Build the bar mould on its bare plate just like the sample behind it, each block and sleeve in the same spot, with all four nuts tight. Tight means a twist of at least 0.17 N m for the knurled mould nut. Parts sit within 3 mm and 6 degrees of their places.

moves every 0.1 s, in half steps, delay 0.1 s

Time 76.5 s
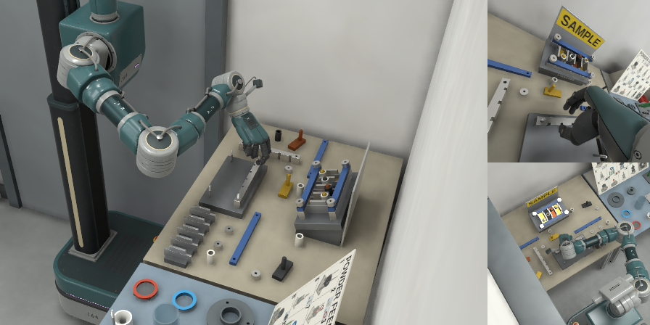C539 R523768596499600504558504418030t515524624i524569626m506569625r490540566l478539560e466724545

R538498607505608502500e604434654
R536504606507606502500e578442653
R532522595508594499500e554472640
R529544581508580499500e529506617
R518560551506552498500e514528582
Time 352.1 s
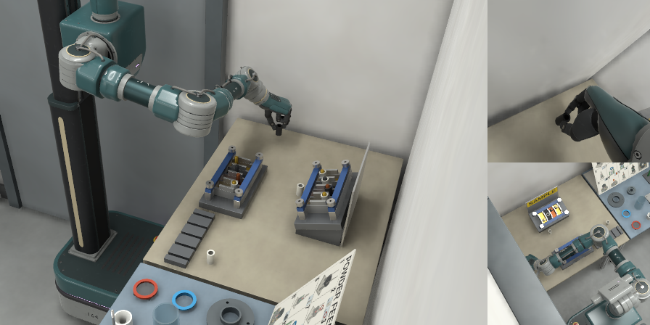C539 R542778645511599503598489517006t515532624i516562625m506545563r490542556l478541551e480715565

hold
hold
hold
R498476501
R498450501
R495426493500502500500
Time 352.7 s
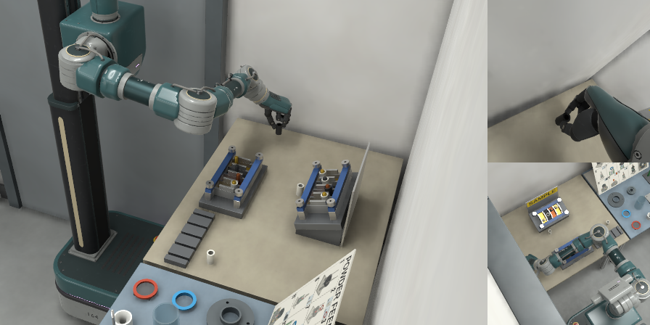C539 R542776645511599503598489517006t515532624i516562625m506545563r490542556l478542551e480712565

R488422479500506500500
R476434451500512500500
R463452426500516500500
R456476407499520503500e459474426
R451490398499522503500e451478422
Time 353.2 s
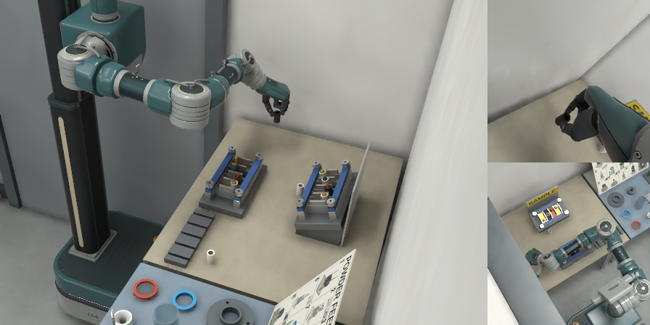C539 R535760632511599502599489507006t515532624i516562625m506545563r490542556l478542551e474704553

R450500395499524503500e445486422
R448500395499524503500e441498423
R450500395499524503500e433498426
R448500395499524503500e430496429
R448504395499524504500e422502430
